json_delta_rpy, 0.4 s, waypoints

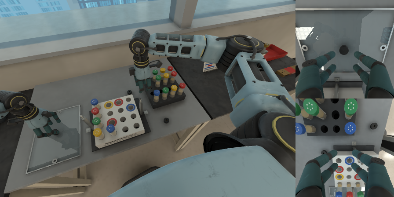R 480 -188 174, 0 1 -100, -99 13 0, 33, tips 19 -25 131, 19 25 131, -19 24 131, -19 -25 131. L 523 270 68, 0 0 -100, 99 -14 0, 43, tips 19 29 131, 19 -30 131, -19 -30 131, -19 30 131. Base. Camera 120 -33 607, 53 -27 -81, -45 -89 0

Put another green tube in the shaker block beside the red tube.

{"right": {"position": {"x": 54.4, "y": -102.5, "z": -20.3}, "rotation": {"roll": -0.7, "pitch": -0.3, "yaw": -0.1}, "thumb": {"thumb_x": 0.1, "thumb_y": 0.6, "thumb_z": 0.3}, "index": {"index_x": 0.0, "index_y": -0.4, "index_z": 0.4}, "middle": {"middle_x": 0.0, "middle_y": 0.6, "middle_z": 0.2}, "ring": {"ring_x": 0.0, "ring_y": 0.2, "ring_z": 0.4}}, "left": {"position": {"x": 0.0, "y": -0.1, "z": -0.1}, "rotation": {"roll": -0.1, "pitch": 0.4, "yaw": -0.1}, "grip": 0.39, "thumb": {"thumb_x": 0.0, "thumb_y": 0.1, "thumb_z": 0.0}, "index": {"index_x": 0.0, "index_y": 0.5, "index_z": 0.8}, "middle": {"middle_x": 0.0, "middle_y": 0.5, "middle_z": 0.8}, "ring": {"ring_x": 0.0, "ring_y": -0.3, "ring_z": 0.3}}, "base": {"forward": 0.0, "left": -0.1, "turn_left": 0.0}}
